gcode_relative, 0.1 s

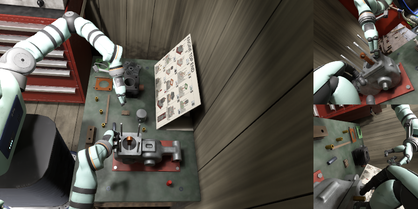R 476 1 947, 52 13 -85, -5 99 12, 7, tips 11 25 104, 14 51 106, 5 37 57. L 474 167 982, 8 -20 -98, -37 91 -21, 12, tips 14 -22 90, 15 -57 91, 5 -37 62. Base. Camera 512 -331 1797, 12 51 -85, 99 -2 13

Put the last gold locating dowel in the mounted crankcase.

T1 G91 G1 X0.0 Y0.0 Z0.0 A0.0 B0.0 C0.0 S7.9
T2 G91 G1 X0.0 Y0.0 Z0.0 A0.0 B0.0 C0.0 S12.7
